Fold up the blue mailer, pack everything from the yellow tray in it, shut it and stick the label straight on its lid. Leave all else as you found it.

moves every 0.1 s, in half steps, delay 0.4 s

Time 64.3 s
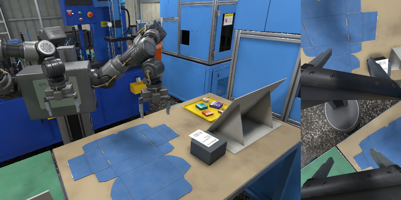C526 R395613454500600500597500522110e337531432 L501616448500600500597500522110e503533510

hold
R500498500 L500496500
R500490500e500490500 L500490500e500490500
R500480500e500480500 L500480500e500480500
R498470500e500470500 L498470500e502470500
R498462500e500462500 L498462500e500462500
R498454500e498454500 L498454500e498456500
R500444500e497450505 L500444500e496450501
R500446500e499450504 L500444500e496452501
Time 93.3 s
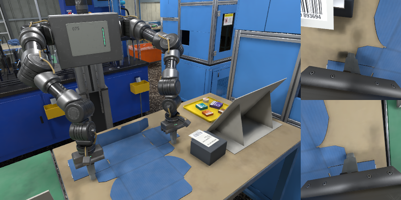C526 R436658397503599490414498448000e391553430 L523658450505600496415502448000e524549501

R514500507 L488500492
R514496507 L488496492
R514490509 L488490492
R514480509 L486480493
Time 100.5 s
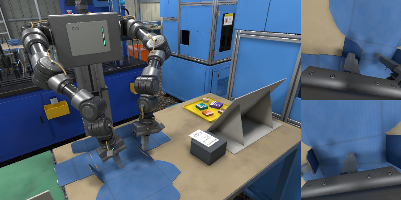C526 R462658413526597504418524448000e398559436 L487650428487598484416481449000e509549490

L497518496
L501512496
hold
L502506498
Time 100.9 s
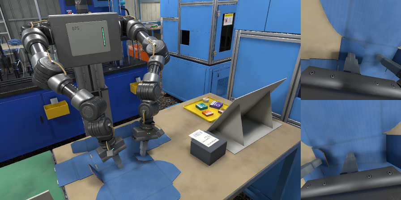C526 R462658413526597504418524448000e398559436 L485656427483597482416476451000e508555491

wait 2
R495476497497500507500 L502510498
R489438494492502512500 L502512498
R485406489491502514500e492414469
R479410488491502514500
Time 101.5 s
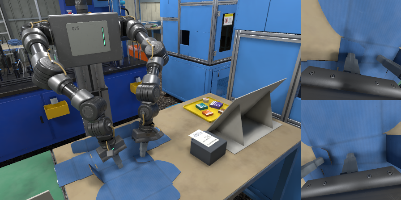C526 R462658413526597504418524448000e398559436 L485657427483597482416476451000e506556491

R465428476493502514500
R444456462495502513500
R420482447495500513500
R409496441494500511500
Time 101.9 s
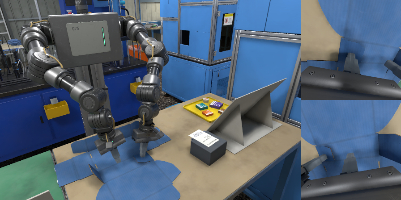C526 R461650412521598500417518448000e397549432 L485657427482597482416476451000e506556491

R407504441494502511500
R414512446494502511500
R444530464
R481544485
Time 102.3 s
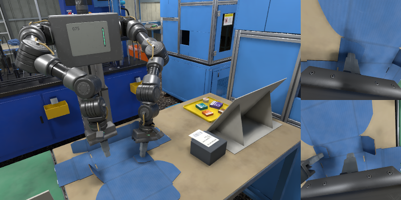C526 R450637405511599494415506448000e391539428 L485657427482597482416476451000e506557491

R523536512504500497500
R555516530506498491500
R562508535507498486500
R549516529509498484500
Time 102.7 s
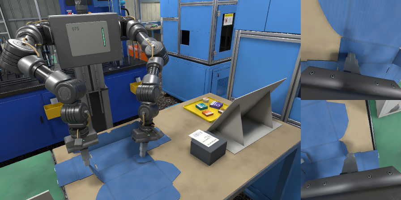C526 R433639395504599490414499448000e382539424 L485657427483597482416476451000e506556491

R539524521511498484500
R534530518511498484500
R529534515509498484500
R525536511507498486500
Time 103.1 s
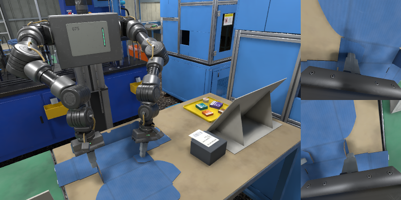C526 R439644399508599493415503448000e386543426 L485657427482597482416476451000e506556491

R516536507506500491500
R511534504505500493500
R506530501
R504526501
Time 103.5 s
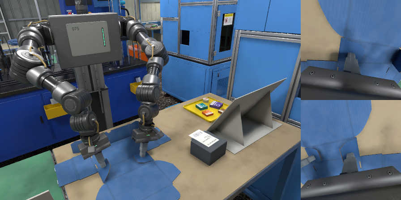C526 R447649404520598500417518447000e385549427 L485657427483597482416476451000e506556491

R504518499
R502512500
hold
hold
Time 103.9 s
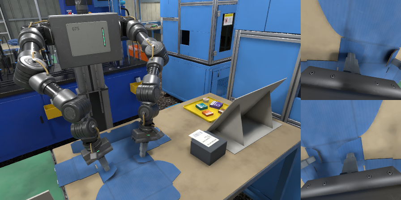C526 R450655405526597504418524448000e386555429 L485657427482597482416476451000e506556491

R499484496498500502500 L504482499502498498500
R497458496497500505500 L507454503503498493500
R492436491495502507500 L511428504504500491500e522436496
R487432496496502509500 L513420512506500491540e517430493
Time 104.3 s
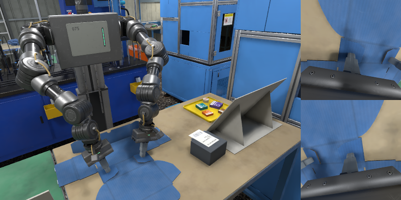C526 R450657406526597503418524448000e387556429 L485657427483597482416476451000e506557491

R484432493496502509500 L514424520513500491540
R481438487494500511540e502442491 L514436530521500492540
R479458476492500522500 L509458545536500495540
R478478472492502530500 L501476555546500497526
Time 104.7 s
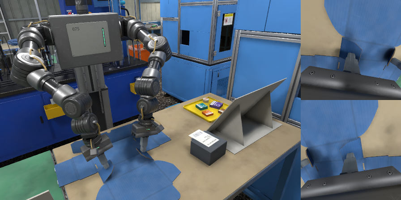C526 R449649404522597501417519448000e385550427 L487648427487598484416481450000e509550491

R486492480495502525500 L496490542536502499500
R492496491
L499498506504500499500
R498500500 L498500502
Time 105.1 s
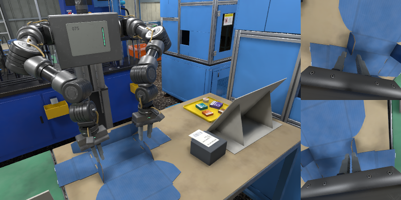C526 R445638401511599496415508447015e386540426 L489636435492600501415494448039e508539488

hold
hold
hold
hold
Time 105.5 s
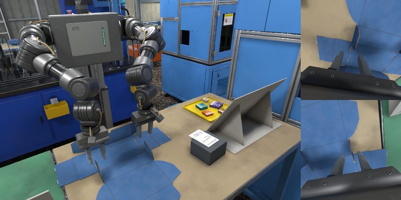C526 R444637399503600495415500448040e393538429 L488635438492599513415500448044e501538485

hold
R500528500 L497526505
R502556498500500498490 L495554507
R502568498 L496568509
R503556493498500500480 L497558505
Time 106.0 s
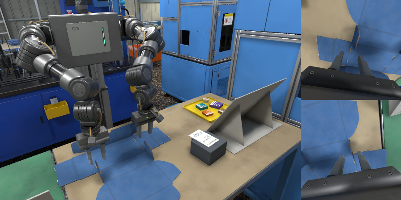C526 R444637399503600495415500448040e394539429 L488636438492599513415500448044e500539485

R502540498 L497540505500500500500
R500526500498500500480 L497526505
R500512500
L498504502
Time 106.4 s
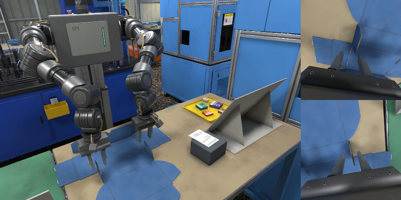C526 R444644399504600495415500448039e396545431 L488642439492599513415500448044e498545485

hold
R500504500498500498500
R497500505486500491500
R495494507472500481500e409490451
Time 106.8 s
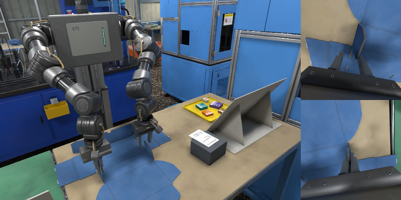C526 R444652399503600494415499448002e398551434 L487650440492599513415500448044e496550485

R492492510462500475500
R492492512462500475500
R493492514462500475500
R493494516463500477500
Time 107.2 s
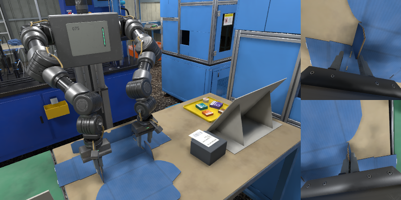C526 R444651399504599491415499448002e395549432 L487650440492599513415500448044e496549485

R493496516462500475500
R493496516460500475500 L500500500500500500481
R491498516460498475500
R491498516465500476500e468536502 L500500500500500500460
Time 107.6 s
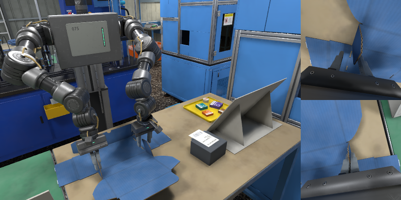C526 R442649400518593469414499448002e378548424 L487650440492599513415500448044e496549485

R492500510476500484500e474528503
R495502505
L500500498
R502502502 L502500500
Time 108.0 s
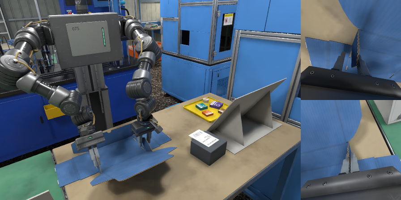C526 R441647404534575443415499448002e371552423 L487650440492599513415500448027e496549485

R518502509 L518500507
R536502515 L537500513
R549502519 L550500516
R551504518 L552500516
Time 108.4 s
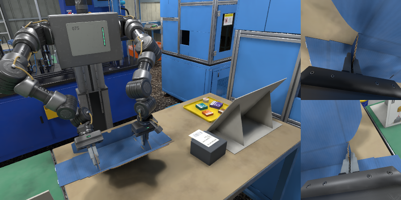C526 R440647405538567437414500448002e367556424 L487650440492599513415500448002e496549485

R551504518 L550500516
R544504518498500500523 L546500515
R529504513 L531500510
hold
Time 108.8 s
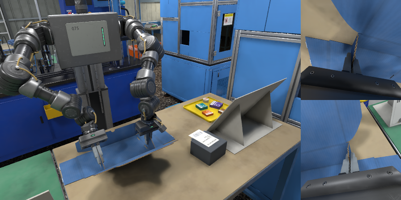C526 R446647407538567436414500448002e371558425 L493650442492599513414500448002e501549487

R502500500
hold
hold
hold
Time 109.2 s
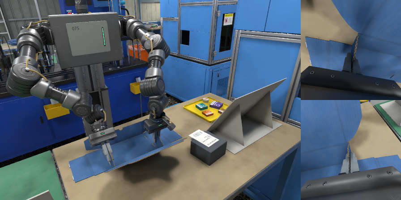C526 R454647410538567436414500449007e378562428 L502650445492599513415500448002e507548489

hold
hold
hold
hold
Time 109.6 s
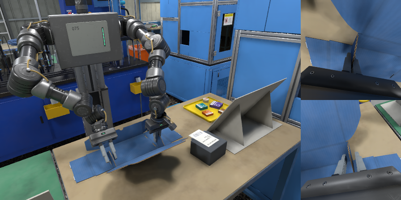C526 R454647410538567436414499448025e378562428 L502650445492599514415500447002e507548489

L500502498
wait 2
R485474527
R468448553504502499500 L500502498495500497500
R456442566515510491500 L498506502484500489500
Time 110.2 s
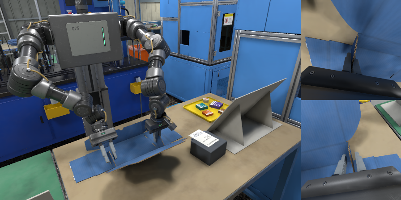C526 R454647410538567436414499448025e378562428 L502650445492599514415500448002e507548489

R453456560527520484500e438548504 L495508507469502480500
R452474554546534476500e440558514 L494510511461502477500
R453488550558548474500e452552514 L494510511459500478500
R446496547566558475500e468514502 L494510511459500478500
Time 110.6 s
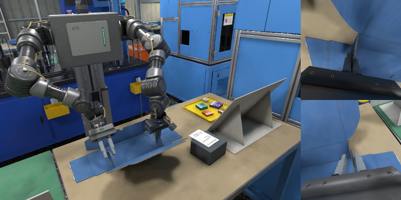C526 R453644413538567436414500448025e374562427 L502650445492599514415500448002e507548489

R445498550567562476500e478466482 L492512510458500476500
R445496550568564482500e483428467 L494512509458500476500
R445496552567566489500e483416465 L495512507458500476500
R443494552566570495500e476432474 L495514507460500475500e503548516
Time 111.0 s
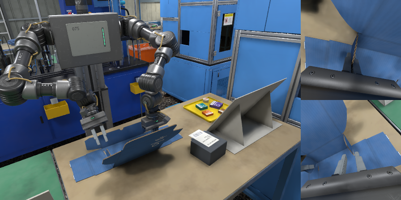C526 R443636425538576447409521465025e362571429 L501651447505600494414501448002e520546497

R443492554565572499500e465462487 L497514507463500477500e500556518
R443492554562572504500e463468489 L497516505475500485500e495544513
R450496557557568509500e470476492 L500516502488500492500
R475504570543550510500e502494498 L500512500
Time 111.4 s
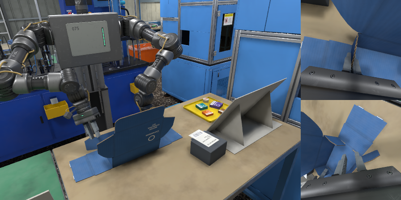C526 R431636437532591473412539526025e358561424 L499654449522590463415500448002e524549500

R504514583528530507500e534516506
R516514560513514504500e536520507
hold
hold
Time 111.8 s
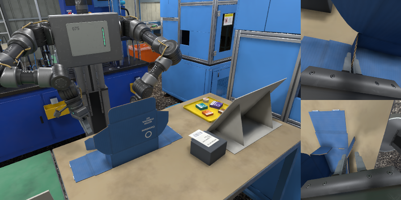C526 R421634447524597499437517576025e351554422 L499656450532579448415500448002e524557503

R498500498
L500510500502500502500
hold
hold
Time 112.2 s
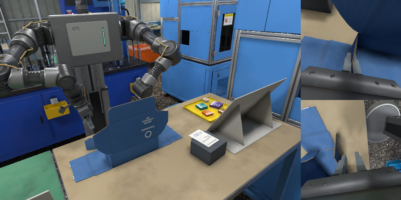C526 R422636459522597507448505586025e356557423 L499656450532578447415500448002e523557503

hold
hold
R501502496
hold
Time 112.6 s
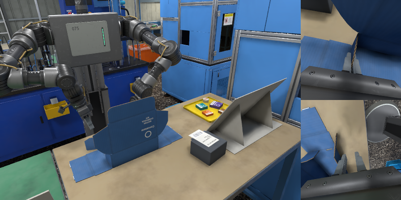C526 R421636459522597507448505585025e356557422 L499656450533578447415500448002e523558503

hold
hold
R504540501 L500516500
R506576501502500502500 L500520500e502516508
R502592502 Le504516509
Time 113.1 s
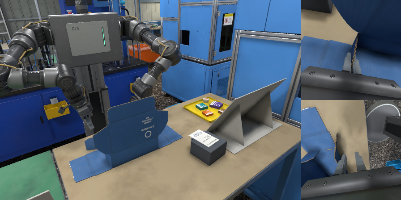C526 R421636458522597507448505585025e356557422 L499656450533578447415500448002e523558503

R503578495 L502520500
R496554491
R490532482
R482512463
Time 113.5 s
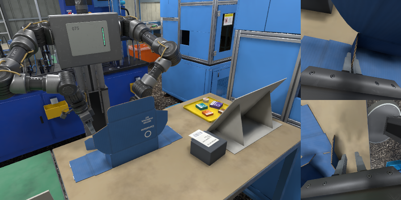C526 R422646459521597508448504586025e356562424 L499656450534577446415500447002e523559503

R479504447500502500530 L502518500
R484500440
R495500444500500500500
R515500444
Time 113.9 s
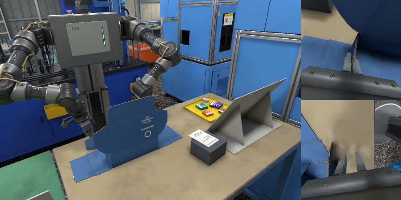C526 R420655457521597508448504585025e353569427 L499656450533577446415500447002e524559504

R535500442e529482492
R553502457
R564502473
R568502495
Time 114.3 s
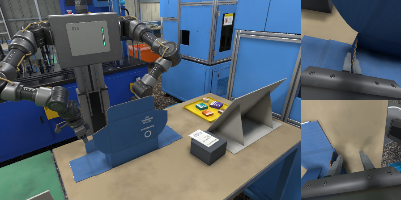C526 R417655447521597508449504586052e348567426 L499656450533577446415500447002e524559504

R567500509
R559500521
R551502529
R545504542505500503500
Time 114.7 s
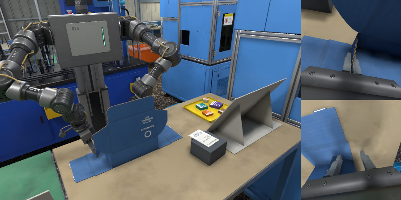C526 R428655439521597508449504586055e356565425 L499656450534577446415500447002e524560504

R543504551511500506460
R528502537509500506460
R511502514505500503460
R502502500500500500460
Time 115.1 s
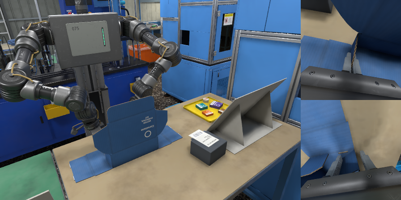C526 R439655444521597508449504586055e367566427 L499656450533577446415500447002e524560504

R499502496500500500467
hold
R500502498
hold
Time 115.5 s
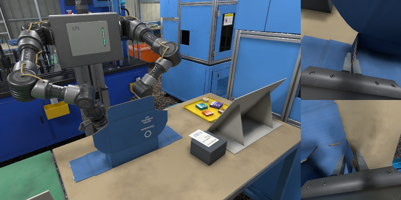C526 R443655450518598513449498586025e375568430 L499656450533577446415500447002e524559504

R500502500502498502531
hold
hold
hold
R502502498500498500500
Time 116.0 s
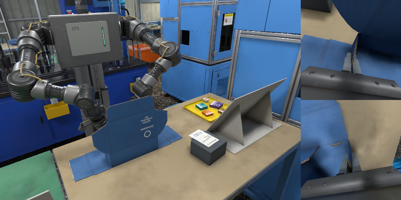C526 R443655450519598512450499586009e375568430 L498656450533578446415500448002e524559504

hold
R499500494500500500515
R487488476495500497500
R475470458491500496500
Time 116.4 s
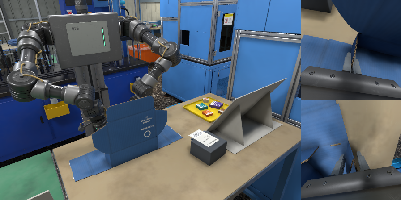C526 R443655450518598513449498586040e375568430 L498656450533578446415500448002e524559504

R468446453493500495500
R472428463495498497485e460446471
R478428472491488498500
R487440478485474497500
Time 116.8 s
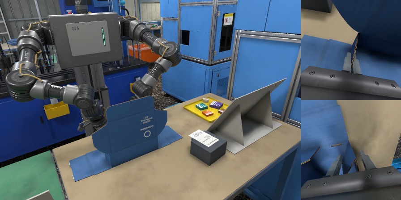C526 R442654449519598512449500586055e373567429 L498656450533578446415500448002e524559504

R496464480473454497500
R505484485461436498500
R512500487453426501500
R516502487452422504500
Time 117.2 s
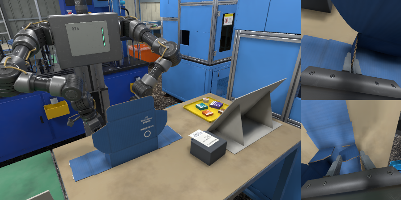C526 R436642441522597507447506584048e365558424 L498656450533578446415500448002e524559504

R516502487451424508500e537480503
R514502487449424512500
R514502487449424518500
R514502487447426523500
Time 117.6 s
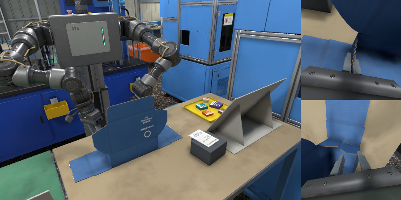C526 R436637438524597491419524553040e366552422 L498656450533578446415500448002e524559504

R516500487448428527500
R514500489452434526500
R511500492467458519500
R503502495487484509500
